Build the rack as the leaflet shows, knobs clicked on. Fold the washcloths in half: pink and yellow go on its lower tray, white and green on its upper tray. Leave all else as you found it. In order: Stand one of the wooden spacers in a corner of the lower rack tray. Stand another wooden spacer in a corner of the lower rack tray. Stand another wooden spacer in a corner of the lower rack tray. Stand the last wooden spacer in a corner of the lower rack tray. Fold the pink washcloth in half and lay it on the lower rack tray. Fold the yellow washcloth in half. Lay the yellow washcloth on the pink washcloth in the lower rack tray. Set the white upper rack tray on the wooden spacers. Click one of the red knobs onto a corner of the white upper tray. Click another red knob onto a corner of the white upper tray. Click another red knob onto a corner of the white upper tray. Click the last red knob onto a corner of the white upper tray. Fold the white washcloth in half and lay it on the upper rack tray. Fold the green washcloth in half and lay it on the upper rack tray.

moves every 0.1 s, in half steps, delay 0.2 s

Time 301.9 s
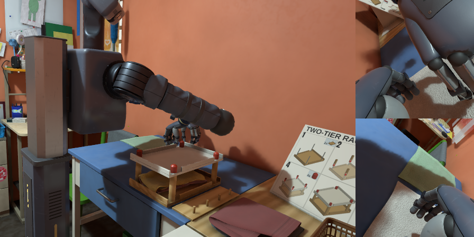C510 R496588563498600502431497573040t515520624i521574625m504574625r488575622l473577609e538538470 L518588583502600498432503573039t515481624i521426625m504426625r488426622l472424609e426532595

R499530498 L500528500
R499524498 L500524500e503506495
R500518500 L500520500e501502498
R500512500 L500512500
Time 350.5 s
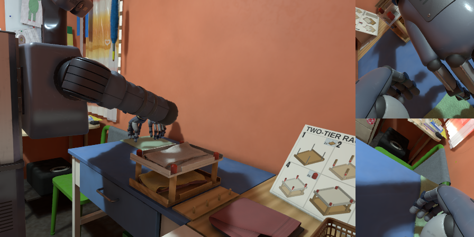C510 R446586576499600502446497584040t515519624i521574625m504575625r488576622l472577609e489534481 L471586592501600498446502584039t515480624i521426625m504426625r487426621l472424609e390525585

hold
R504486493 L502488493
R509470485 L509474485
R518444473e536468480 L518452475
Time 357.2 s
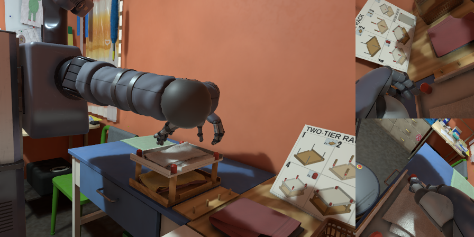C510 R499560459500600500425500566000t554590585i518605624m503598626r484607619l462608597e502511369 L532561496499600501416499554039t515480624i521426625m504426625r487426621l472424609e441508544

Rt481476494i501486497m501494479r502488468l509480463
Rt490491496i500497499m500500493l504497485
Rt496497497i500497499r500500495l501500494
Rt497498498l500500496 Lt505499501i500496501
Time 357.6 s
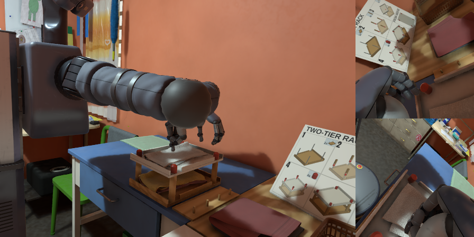C510 R499560459500600500425500566000t525546584i517551625m506543576r490540570l477539564e502511369 L532561496499600501416499554039t515480624i521426625m504426625r487426621l472424609e441508544

Lt529484498i501479500m500487503r500495501l500499500
Lt549463486i503454490m500462501r499479502l498491499
Rt499500499 Lt547444468i504446479m500440490r497458496l494478494
Ri500501500 Lt520437456i504458477m500442479r496446483l490464484
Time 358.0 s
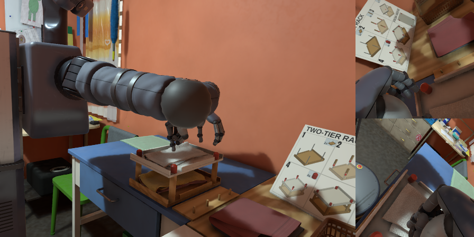C510 R499560459500600500425500566000t521544581i517547624m506544575r490540567l478539560e502511369 L532561496499600501416499554042t533473625i522413626m504418627r487422622l472423609e441508544

Lt492448461i503475481m500461477r497458480l491465480
Lt487472478i501488489l495480486
Ri500502501 Lt492492496i499498499m500495495
Ri500502501 Lt499508507i493522518m500521514r500507506l500502501
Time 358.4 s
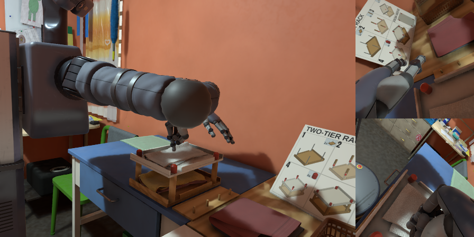C510 R499560459500600500425500566000t521544580i518546624m506544575r490540566l478539559e502511369 L532561496499600501416499554031t565402576i527360600m504352607r483365606l461383592e441508544

Lt494521513i491555530m500568519r502547517l501518510
Lt481534512i492581522m501598488r505588496l509559510
Lt467541501i497567508m502580458r507584458l515575481
Lt464543495i500538498m501538457r506548451l513556460
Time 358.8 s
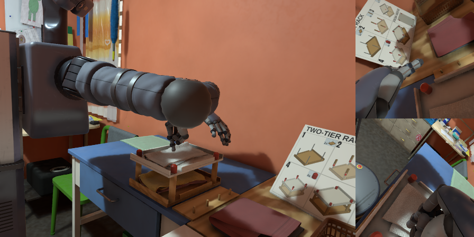C510 R499560459500600500425500566000t521544580i518547624m506544575r490540566l478539559e502511369 L532561496499600501416499554002t560413586i518394624m504397625r484392619l462393597e441508544

Lt467544494i500513498m500509479r502512469l509521465
Lt472541492i500507499m501501495l504502485
Lt475540490i499506499m501501498r500500495l501500494
Li499506498m501501498r500499496
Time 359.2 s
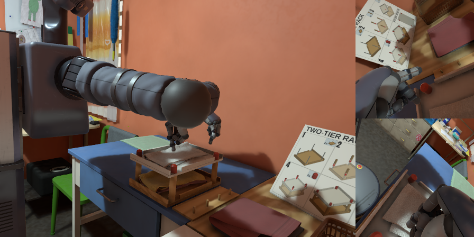C510 R499560459500600500425500566000t521544580i518547624m506544575r490540566l478539559e502511369 L532561496499600501416499554000t551413591i515440627m505456580r490461571l477462564e441508544

Lt486543484i498504499m500500495
Li498503499
hold
Lt498506498i499506498
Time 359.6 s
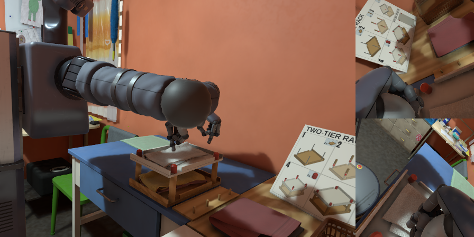C510 R499560459500600500425500566000t521544580i518547624m506544575r490540566l478539559e502511369 L532561496499600501416499554000t528449582i516445627m506457576r490460567l477462560e441508544

R500502500 L498502501t498503499
R500508500 L498506499t497502499i499503499
R501516502 L498514499i499502499
R501526502 L496524499t498500500
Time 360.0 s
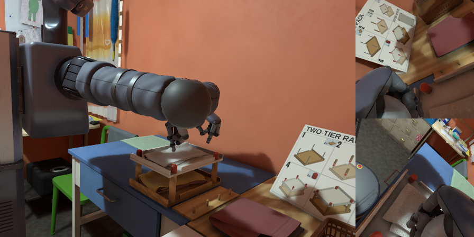C510 R499560459500600500425500566000t521544580i518547624m506544575r490540566l478539559e502511369 L532561496499600501416499554000t525456580i517450625m506456574r490460567l478461560e441508544

R500534500 L496530499i500501500
R500532500 L496528499t499500500
R502524501 L494522500t499500500
R501516502 L496514499e497520503
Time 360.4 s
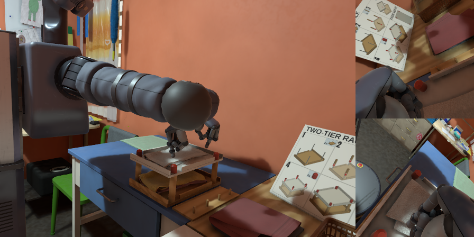C510 R499567459500600500425500566000t521544580i518547624m506544575r490540566l478539559e502512369 L531566496499600501416499554000t522456580i517451625m506456574r490460567l478461560e440511545

R500510500 L498508501e498522501
Le498512501
hold
hold
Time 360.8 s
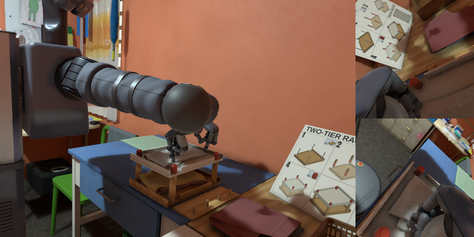C510 R499570459500600500425500566000t521544580i518547624m506544575r490540566l478539559e502513370 L530569496499600501416499554000t521456580i517452625m506456574r490460567l478461560e440515545

R498502501 L500502500
R498504501 L502506499
R498508501 L504510499
R500510500 L504510499
R500510500 L504510499
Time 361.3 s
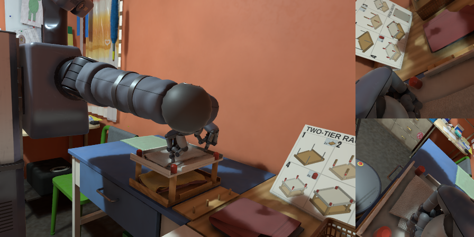C510 R499570459500600500425500566000t521544580i518547624m506544575r490540566l478539559e502513370 L530570496499600501416499554000t521456580i517452625m506456574r490460567l478461560e440516545

R498506501 L502508499
R498502501
hold
R500500500
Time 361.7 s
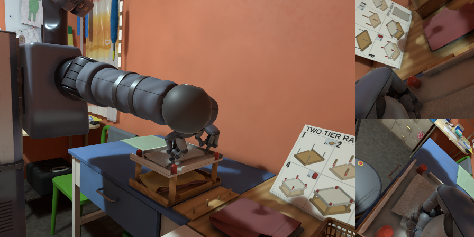C510 R499572459500600500425500566000t521544580i518547624m506544575r490540566l478539559e502513370 L531572496499600501416499554000t521456580i517452625m506456574r490460567l478461560e440517544

hold
L500500500
hold
R500502500 L500502500
R500504500
R500506500 L500502500
L500502500
Ri499501500
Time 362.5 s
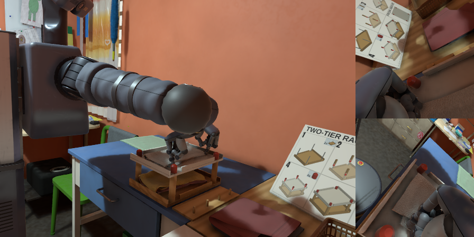C510 R499573459500600500425500566000t521544580i518548624m506544575r490540566l478539559e502514370 L531573496499600501416499554000t521456580i517452625m506456574r490460567l478461560e440517543

L500502500
L500504500
R500502500
hold
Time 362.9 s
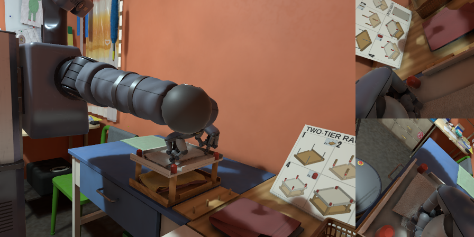C510 R499573459500600500425500566000t521544580i517546624m506544575r490540566l478539559e502514370 L531573496499600501416499554000t521456580i517452625m506456574r490460567l478461560e440517543

R500504500i499503501
hold
R499502498 L500504500
Ri499504501
R497504497
R494502493i499504501
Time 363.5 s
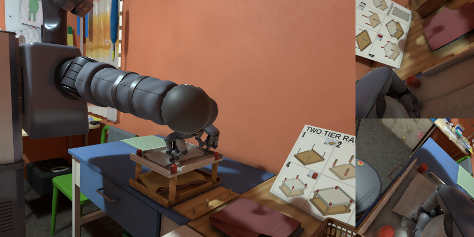C510 R499573459500600500425500566000t521544580i517547624m506544575r490540566l478539559e502514370 L531573496500600500416499554000t521456580i517452624m506456574r490460567l478461560e440518543

R494502491
R494504493
R494504493i499505502 L500502500
R494502493
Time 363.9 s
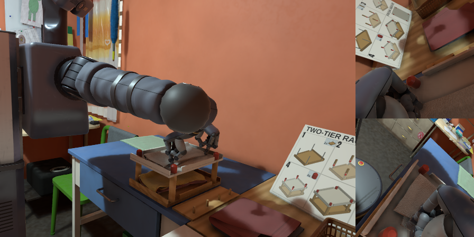C510 R498573458500600500425500566000t521544580i517547624m506544575r490540566l478539559e502513369 L531573496500600500416499554000t521456580i517453624m506456574r490460567l478461560e440518543

R494504491
R494504491i499504501
R494504491
R494506493 Li500498501
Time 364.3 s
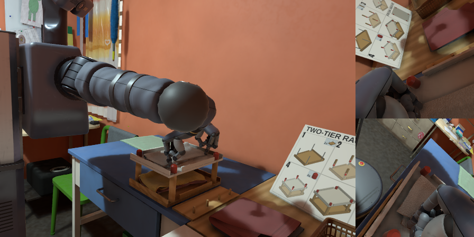C510 R497573457500600500425500566000t521544580i517549625m506544575r490540566l478539559e501512368 L531573496499600500416499554000t521456580i517453624m506456574r490460567l478461560e440518543

R494504493i499501501 L500504500
R494504491
R494506493
R495504495
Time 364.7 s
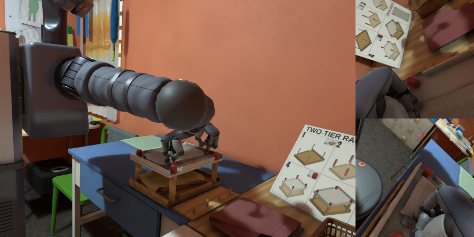C510 R496573456500600500425500566000t521544580i517549625m506544575r490540566l478539559e500512366 L531573496499600500416499554000t521456580i517453624m506456574r490460567l478461560e440518543

R497504495
L500502500
R499504496 Li499497501
hold
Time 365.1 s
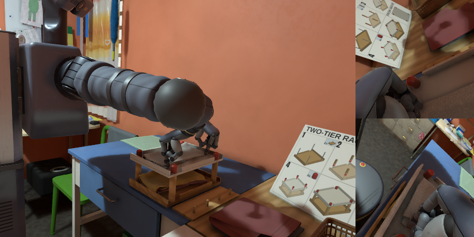C510 R495573455500600500425500566000t521544580i517548625m506544575r490540566l478539559e499511366 L531573496500600500416499554000t521456580i518453624m506456574r490460567l478461560e440518543

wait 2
L501504502
hold
Ri499502501
hold
R499502498 L500502500i499497501
R499496498 L500496500
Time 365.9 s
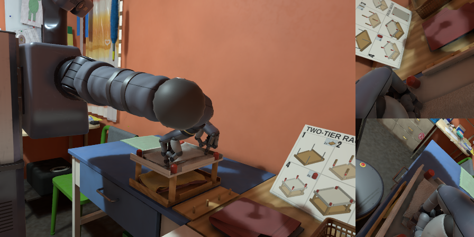C510 R495573454500600500425500566000t521544580i517548625m506544575r490540566l478539559e499511365 L531573496500600500416499554000t521456580i517452624m506456574r490460567l478461560e440518543

R499486498 L501486502
R500468500 L501468502
R499454502i500499500 L499452502i500501500
R494450508i500498500 L493446506i500502499
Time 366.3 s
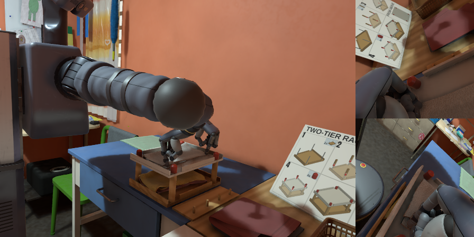C510 R495572454500600500425500566000t521544580i517550625m506544575r490540566l478539559e499511365 L531572496499600501416499554000t521456580i517450625m506456574r490460567l478461560e440517544

R491448513 L491448513
R488450518 L490452517i500501500
R487454520 L489454520
R489460520 L489458520i500501500e489472521
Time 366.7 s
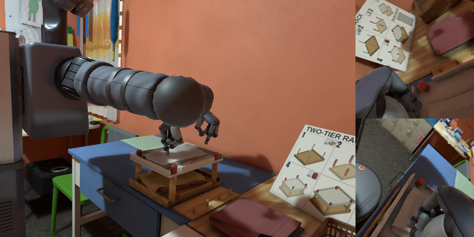C510 R494561455500600500425500566000t521544580i517548624m506544575r490540566l478539559e499510365 L530561497500600501416499554000t521456580i517452624m506456574r490460567l478461560e440512546

R488466518 L488464518
R491476513 L490476511
R496486507 L496484507
hold
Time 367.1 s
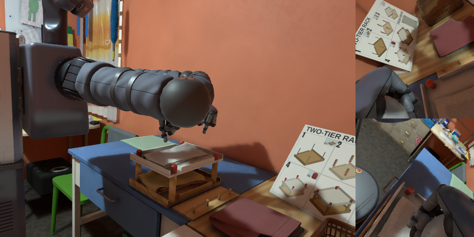C510 R491552460500600500425500566000t521544580i517548624m506544575r490540566l478539559e502510369 L528552501500600501416499554000t521456580i517452625m506456574r490460567l478461560e437506551

R500498500
hold
hold
hold
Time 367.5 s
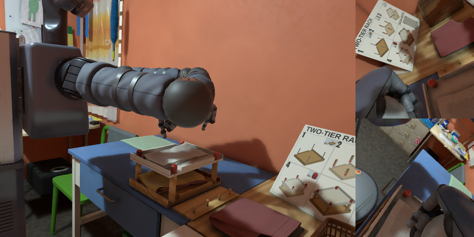C510 R491550460500600500425500566000t521544580i517548624m506544575r490540566l478539559e503510370 L527550502499600501416499554000t521456580i517452624m506456574r490460567l478461560e437505551

Rt500500508i499508503m500499504
Rt498492529i499527504m499501520r500499513l501498506
Rt496468542i501540503m498522541r499507537l500501527
Rt495449533i501544498m498555544r497544553l497525546
Rt497455515i504532496m499553528r498561541l493555539
Rt498472501i504518496m500538509r499552517l493558517
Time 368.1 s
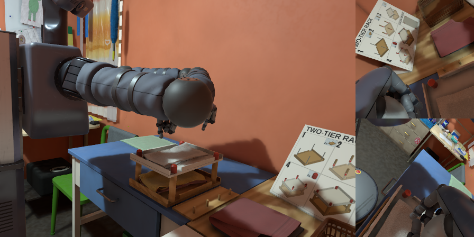C510 R491550460500600500425500566009t519536609i516573629m505546597r490538583l479536569e502510370 L527550502499600501416499554000t521456580i517452624m506456574r490460567l478461560e437505551

Rt499489498m500518500l498541496
Rr500513498l500518494
Rl501508496 Li500499500
Lt499500508i499491502m500500504
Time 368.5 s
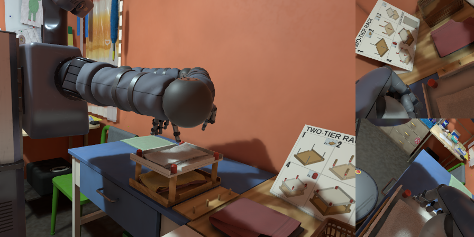C510 R491550460500600500425500566096t515489623i521604625m504602626r488599623l471596606e502510370 L527550502499600501416499554000t521456580i517452624m506456574r490460567l478461560e437505551

Lt498508529i498478504m499497521r500501513l501502505
Lt495532543i500454503m498475542r499492537l500499526
Lt495550533i502451499m498451543r497456553l497475546
Lt496545514i502463496m499443527r498439541l493441538
